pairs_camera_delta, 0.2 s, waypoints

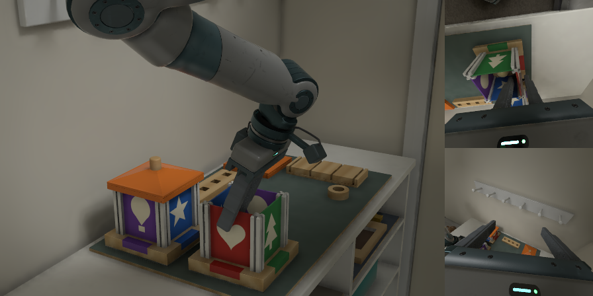R 233 -465 1154, -84 42 34, 20 -33 92, 128. L 15 120 1018, -32 81 49, -49 30 -82, 30. Camera 577, -1 -94 -34

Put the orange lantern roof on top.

R: position x=+0 y=+0 z=+0 rotation rx=+0.0 ry=+0.0 rz=+0.1 | L: position x=+11 y=-26 z=-12 rotation rx=+0.0 ry=+0.2 rz=+0.3
